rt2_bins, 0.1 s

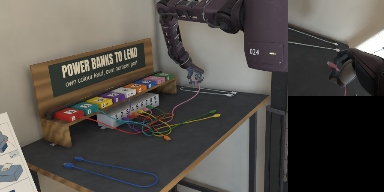R -105 -575 919, 0 0 -100, -94 34 0, 2, tips 17 28 90, 20 46 91, 6 38 53, -9 36 47, -18 35 42. Base. Camera 836 576 1322, -47 -84 -29, -86 51 -9

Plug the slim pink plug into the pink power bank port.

0 134 127 130 128 128 143 255 128 128 128 128 128 128 128 128 128 128 128 128 128 128 128 128 128 128
